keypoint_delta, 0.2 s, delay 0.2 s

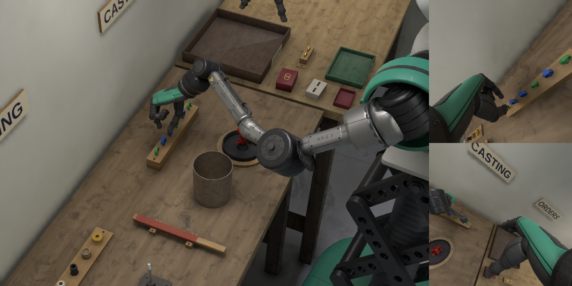R 144 1061 1547, 0 100 0, -86 0 51, 96, tips 15 -12 123, 21 106 124, 4 106 125, -13 107 122, -28 104 102. L -111 1323 1388, -12 94 -31, 92 -1 -39, 6, tips 15 -31 124, 15 -62 125, 6 -44 74, -10 -40 66, -22 -39 60. Camera 2227, 1 71 71, 100 -2 0

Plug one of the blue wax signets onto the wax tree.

R500500500 L499503501501501498493501502t500502501i499497501m500500500r500500500l500500500
